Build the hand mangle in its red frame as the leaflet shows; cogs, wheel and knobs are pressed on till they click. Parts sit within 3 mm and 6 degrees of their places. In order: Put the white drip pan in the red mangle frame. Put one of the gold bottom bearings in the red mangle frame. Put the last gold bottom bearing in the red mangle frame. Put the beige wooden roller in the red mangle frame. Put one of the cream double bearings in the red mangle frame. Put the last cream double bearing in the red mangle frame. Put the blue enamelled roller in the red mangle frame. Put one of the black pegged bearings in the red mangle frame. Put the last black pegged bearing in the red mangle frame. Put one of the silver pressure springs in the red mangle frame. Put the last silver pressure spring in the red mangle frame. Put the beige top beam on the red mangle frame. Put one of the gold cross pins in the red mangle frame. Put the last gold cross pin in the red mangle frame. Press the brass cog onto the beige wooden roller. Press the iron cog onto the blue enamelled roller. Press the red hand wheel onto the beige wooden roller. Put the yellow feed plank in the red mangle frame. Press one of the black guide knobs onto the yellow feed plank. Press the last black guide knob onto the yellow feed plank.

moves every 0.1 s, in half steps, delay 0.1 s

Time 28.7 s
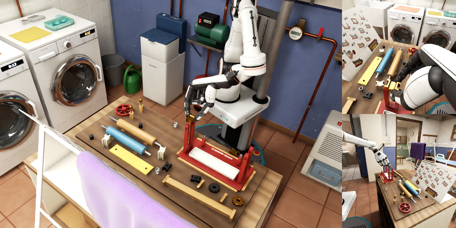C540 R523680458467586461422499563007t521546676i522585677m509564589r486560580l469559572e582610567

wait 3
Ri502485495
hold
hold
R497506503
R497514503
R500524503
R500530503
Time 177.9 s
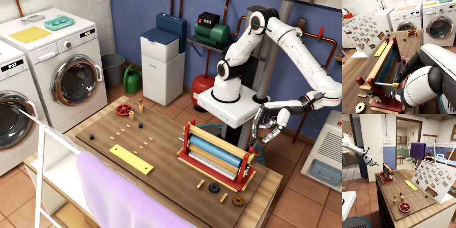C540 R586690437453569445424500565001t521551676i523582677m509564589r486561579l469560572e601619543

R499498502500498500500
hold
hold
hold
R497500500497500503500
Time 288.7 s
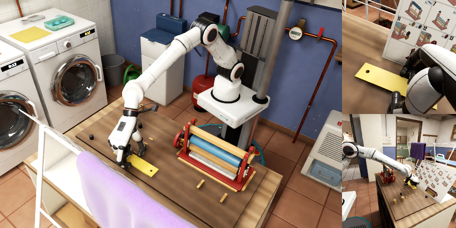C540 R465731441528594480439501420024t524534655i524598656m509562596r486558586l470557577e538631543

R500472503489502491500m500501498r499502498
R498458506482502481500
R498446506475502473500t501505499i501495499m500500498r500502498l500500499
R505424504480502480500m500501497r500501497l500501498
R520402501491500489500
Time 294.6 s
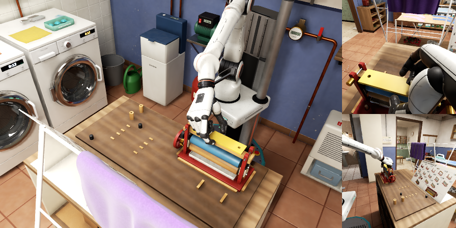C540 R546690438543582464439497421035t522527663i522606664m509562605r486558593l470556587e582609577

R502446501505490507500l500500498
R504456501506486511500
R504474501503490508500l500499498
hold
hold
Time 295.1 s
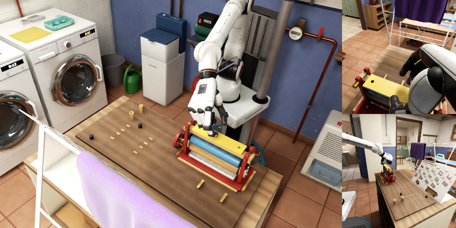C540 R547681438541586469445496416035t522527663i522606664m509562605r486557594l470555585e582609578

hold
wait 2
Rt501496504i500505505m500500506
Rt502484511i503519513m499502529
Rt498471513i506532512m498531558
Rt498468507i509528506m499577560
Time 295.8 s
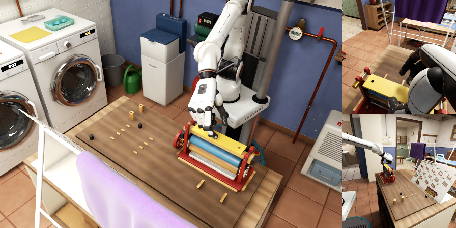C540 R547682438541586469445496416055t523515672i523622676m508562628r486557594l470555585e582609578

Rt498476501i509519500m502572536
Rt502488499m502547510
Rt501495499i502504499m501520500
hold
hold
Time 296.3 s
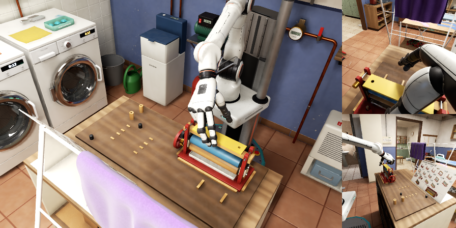C540 R547682438541586469445496416136t522485675i533648677m509647678r486557594l470555585e582609578

hold
hold
R502486501505490510500t500506501i500499500m500498500
R506474502510480519500t500512501i500493501m500493500
R507466501513472527500t500516501i500489500m500487500
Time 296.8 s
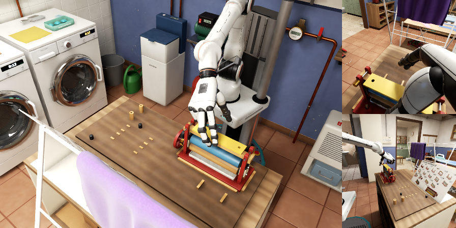C540 R547679439537590475452496412131t522491676i533642679m509646678r486557594l470555585e582609577

R510466501515468532500t499513500i501493499m500487500
R511466502515464534500t499513500m500487500
R513468503515462534500t500514500i500494499m500488500
R513470503517462533500t500515500i500489500m500488500
R513472503517464533500t500512500i500489500m500488500
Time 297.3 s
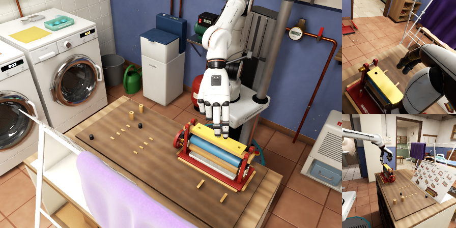C540 R549671440511599498484499401090t521515676i533628678m509624678r486557594l470555585e580609571

R513476503515464532500t500510500i500488500m500488500
R515478505515462532500t500509500i500489500m500488500
R513482506515462532500t500508500i500488500m500488500
R513484506515462532500t500508500i500488500m500488500
R513486506513462530500t500508500i500488500m500488500
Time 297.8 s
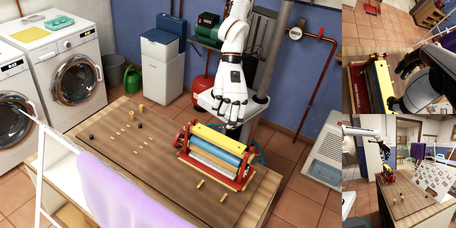C540 R551666441479597510518514403055t521530677i534608678m509604678r486557594l470555585e580610566

R513488506513462530500t500508500i500488500m500488500
R513490509514462533500t500509500i500487500m500489500
R515494510514462533500t500509500i500488500m500495500
R512496510515462532500t500503500i500494500m500496500
R512498510515462532500t500503500i500496500
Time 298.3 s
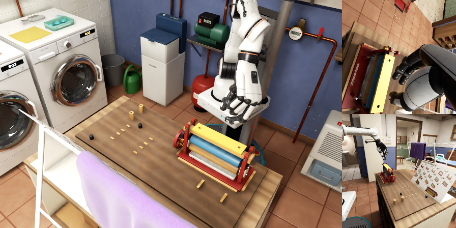C540 R553664443447584508543536417026t521542677i534590678m509590678r486557594l470555585e581610564

R512500510513462530500t500502499i500498499
R512502513513462530500t501511497i499493498m500495498r500500497l500501497
R511506515515462532500t500501500i500499500m500499500r499500500l500501500
R509508514515462532500t500505499i500497500m500497499r500500499l501500499
R508510512513462530500t500496502i501503501m500503501r500500502l501500502
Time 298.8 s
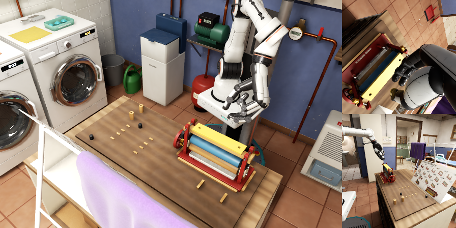C540 R554664445423564494555560443017t522547675i533586678m509586677r486557593l470556584e583610567

R509512514512462532500
R508516515512462532500t500497501l500500501
R508520515512464532500i500501500
R507522514512464532500
R505526515514464533500
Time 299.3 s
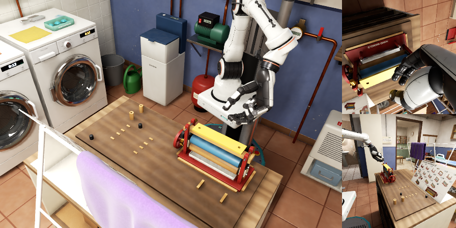C540 R556668447414541470549582470022t522545677i534588678m509588678r486557594l470556585e584609574

R504532517514462533500
R504536517512464532500
R503542515511464533500
R501548514511464533500
R501558514511464533500
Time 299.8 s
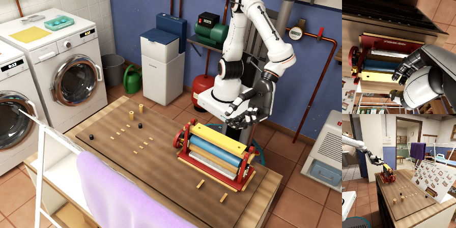C540 R557677449419518444526596494022t522545677i534588678m509588678r486557594l470556585e583609581

R501562514509466532500
R499562513509474526500
R499556510507480519500
R500530506505490510500
R499510504
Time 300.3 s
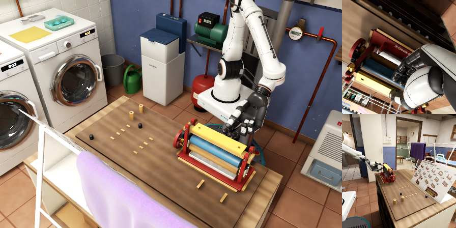C540 R558691450431505428504600504022t522545677i534588678m509588678r486557594l470556585e583609582

hold
R499498502498500499500
hold
hold
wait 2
R496498502
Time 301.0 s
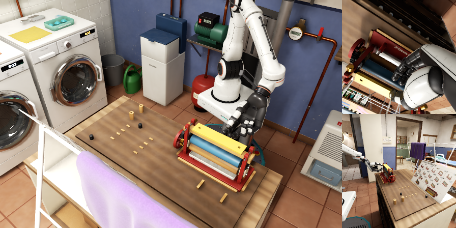C540 R558691450431506428504600504022t522545677i534588678m509588678r486557594l470556585e583609582

hold
R496500502
hold
hold
hold
R485498490
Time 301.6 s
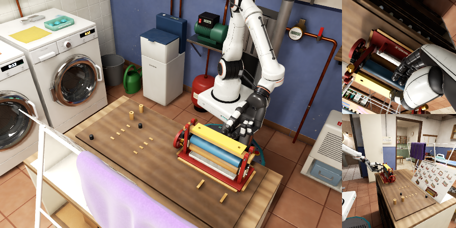C540 R558691450431506428504600504022t522545677i534588678m509588678r486557594l470556585e583609582

R473498476503500500500
R471498475
R479500482
R483500486
R483500486
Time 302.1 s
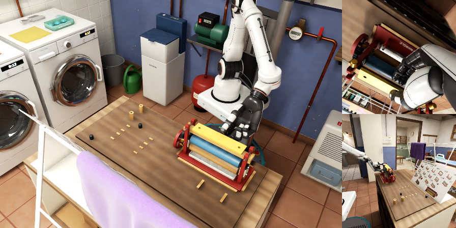C540 R552691444431507428504600505022t522545677i534588678m509588678r486557594l470556585e584609577

R489498491
R496498499
hold
hold
Rt500503500i500497500m500498500
Rt500505500i500495500m500495500
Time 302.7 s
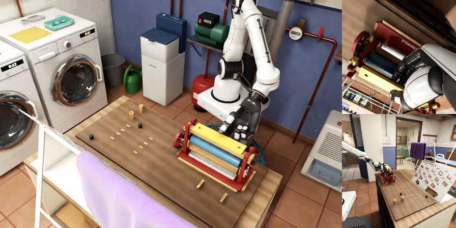C540 R550691443431507428504600505022t522545677i534588678m509588678r486557594l470556585e584609576

Ri500495500
Rt500504500i500495500m500495500
Rt500504500i500495500m500495500
Rt500504500i500495500m500495500
Rt499504500i500494500m500495500
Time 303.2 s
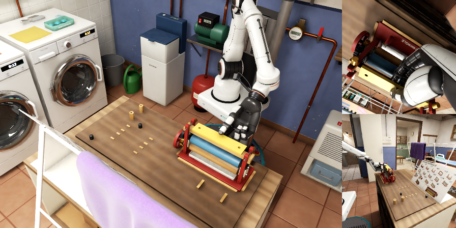C540 R550691443431507428504600505007t522552677i534580678m509580678r486557594l470556585e584609576

Rt500501500i499499500m500499500
Rt500507497i499497498m500498498r500500498l501500498
Rt501514495i498494497m500495497r500500496l501500496
Rt502518494i498491497m500493496r500500496
Rt502516495r500500496l501501496
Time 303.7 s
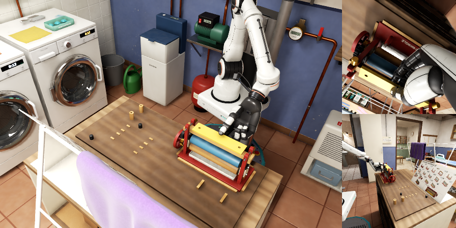C540 R551691443431507428504600505003t522554676i534578678m509579677r486557591l470556582e584609576

Ri498491497m499492497r500500496l501501496
Rr500501496
Rm499493497r500501496l500501497
R500498503r500501496l500501497
R505494510
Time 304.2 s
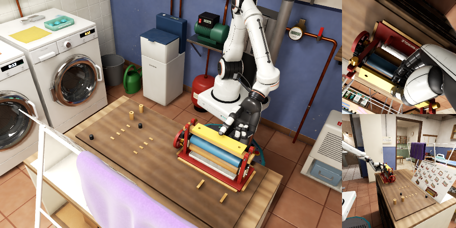C540 R551691443431507428504600505003t522554676i534578678m509578678r486557584l470557576e584609576

R514490520r499501497l500501497
R524492534
R531500543r499502498l500501498
R528518541
R521534531
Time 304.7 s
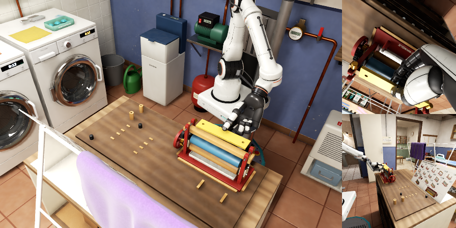C540 R557691450432506427504600505003t522554676i534578678m508578678r486559580l469559573e583609583

R510552516r500502499
R500556503
R496558499
R497548500
R499528502
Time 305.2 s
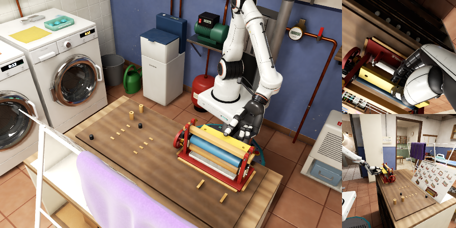C540 R558705453431506428504600505003t522554676i534578678m508578678r486561580l469559572e585609576

R500508503
hold
hold
hold
hold
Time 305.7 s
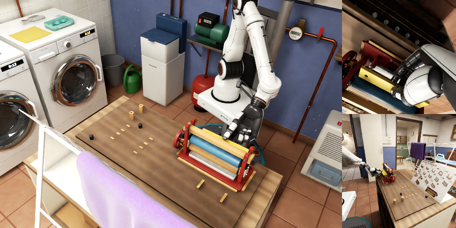C540 R558707453431507428504600505003t522554676i534578678m508578678r486561580l469559572e585609575

hold
R497504500499502502500
R497508500
R499508502499502502500
R500502503
hold
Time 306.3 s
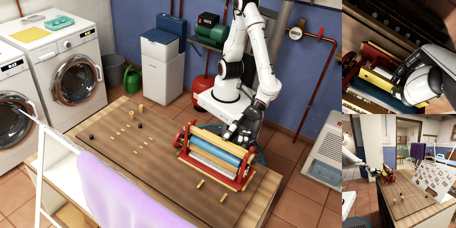C540 R558709453430505429503600504003t522554676i534578678m508578678r486561580l469559572e585609573

R499500502
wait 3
R502498501500502500500
hold
hold
R499500502
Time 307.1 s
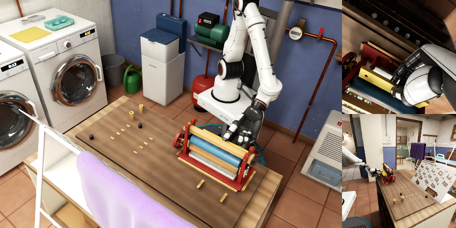C540 R558709453430505429503600504003t522554676i534578678m508578678r486561580l469559572e585609572

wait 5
R499502502
R499506502
R499508502
R499506502
hold
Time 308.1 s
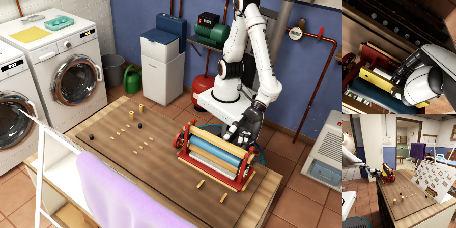C540 R558711453430505429503600504003t522554676i534578678m508578677r486561580l469559572e586609571

hold
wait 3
R500502503
R500504503
R499506502500500503500
R499504502
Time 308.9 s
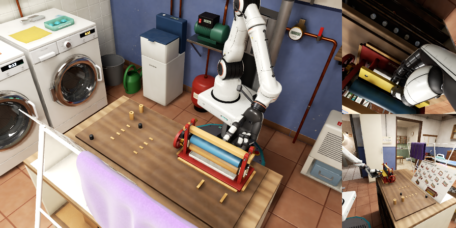C540 R558712453430505429503600504003t522554676i534578678m508578677r486561580l469559572e586609570

hold
hold
hold
R499500502t500508498i499496499m500497499
Rt500499500i500499500m500499500
Ri500501500m500501500
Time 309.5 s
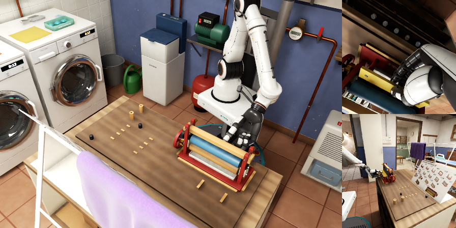C540 R558712453430505429502600505004t521553677i534579679m509579678r486561580l469559572e586610570

Rt500499500i500502500m500502500
Rt500499500i500503500m500503500
Rt500498500i500503500m500503500
Rt500495500i500506500m500505500r500497504l501498504
Rt500496500r500496505l500498504
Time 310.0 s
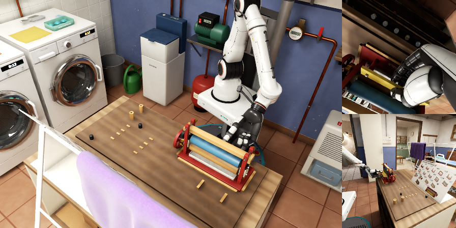C540 R558712453430505429502600505013t521549677i534583679m509583678r486560581l469558573e586610570

Rr500498508l501497505
Rr500499505l501499507
Ri500500499r500500504l501499505
R499498502r500500503l500500505
Rr500500503
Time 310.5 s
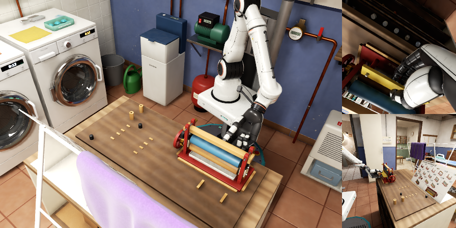C540 R558712453430504429502600505018t521547677i534586678m509586678r486557590l470555582e586610570

Rr500500503
R499498502507502492500r500500503l501500501
R499496504519502482500
R502494507522500477500
R508492512521500479500
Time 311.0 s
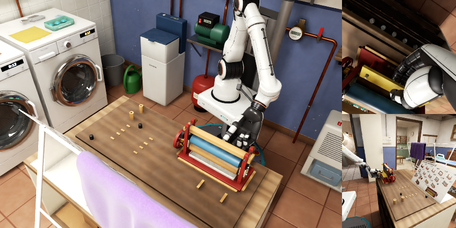C540 R559713454430519431512598515018t521547677i534586678m509586678r486557594l470555585e585609573

R513488519514502483500
R513480525508504491500
R502470525504508495500
R486460517504516495500
R481464510504518495500
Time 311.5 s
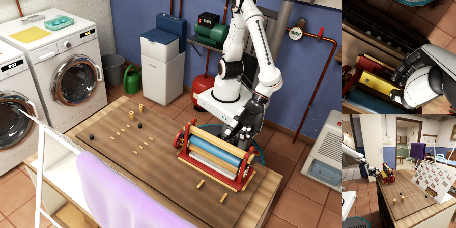C540 R560707459429531437522595522018t521547677i534586678m509586678r486557594l470555585e584609579

R488480505
hold
hold
hold
Rt500498500i500503501
Rt499485503i499518504m499490492
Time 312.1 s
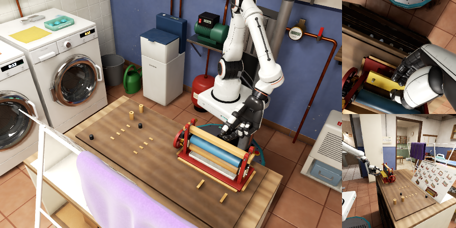C540 R558705460426532440524595522019t521546677i534587678m509586678r486557594l470555585e584609579

Rt499464503i498540504m499475465
Rt501454500i495549499m500476443
Rt501456496i490539494m502491445
Rt501472495m501500470
Rt500487497i494508497
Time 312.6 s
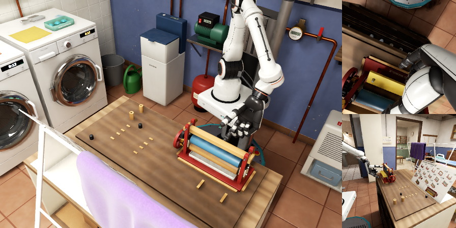C540 R558705460426532441524595522094t521488676i524646677m509561610r486557594l470555585e584609579

Rm500501496
hold
hold
Rm500500499
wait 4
R488486505501508496500t500510502i500488502
R474470509504518493500t500516501i500483502
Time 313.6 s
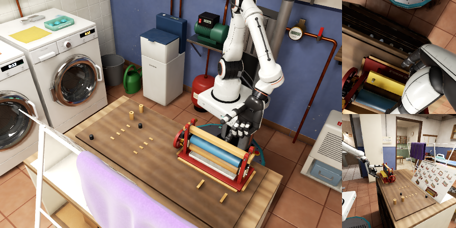C540 R558705460426532441524595522099t521485675i522648676m509562605r486557594l470555585e584609579

R464460511505524491500t500515501i500484501
R461458511506526490500t500511500i500488500
R453454512508530488500t500511500i500488500
R447450512509534487500t500512500i500488500
R446454514507536485500t500511500i500488500
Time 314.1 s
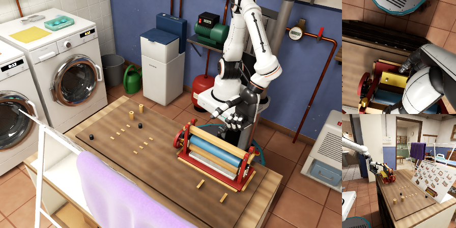C540 R547694464419543461539590520062t522508677i522622678m509562605r486557594l470555585e584609576

R444456515506536484500t500510500i500488500
R440460517507536482500t500509500i500488500
R440466517507534482500t500510500i500488500
R439470516504534483500t500510500i500488500
R439474516504534483500t500510500i500495500
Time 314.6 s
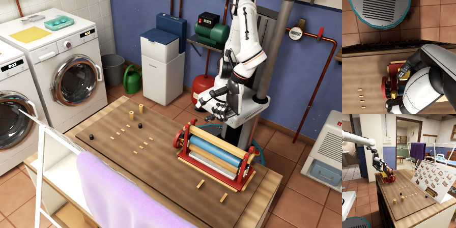C540 R532684470420559490559580510036t521524677i522602678m509561605r486557594l470555585e581610568

R437478517503534481500t500511500i500496500
R437484517501532480500t500508499i500489498m500500499r500500499l500500499
R438490520499532480500t500501500i499498500m500501500r499500500l501500500
R435494520499532480500t500502500i500499500r500500501l501500500
R436498522497530479500t500501500i500504500m500500501r500500501l500500501
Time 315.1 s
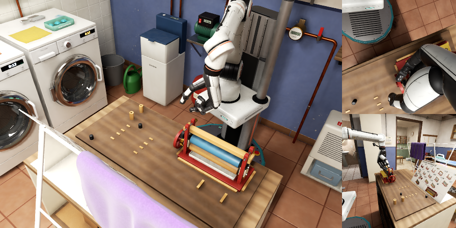C540 R517681475435574514574567490021t522535677i522594678m509562605r486557593l470555584e574612559

R436502522497530479500i500502500
R432508523494530479500i499502500
R432514523491528479500
R432518526490528478500
R435522526489528480500l500500499
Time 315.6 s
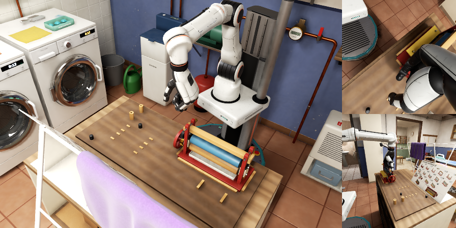C540 R500684481458587524580548465020t522537676i522596678m509562606r486557594l470555585e561616553

R434530525486528480500
R434534527486526480500
R433538529484526481500
R435542529482526481500l501500500
R438546528479524484500
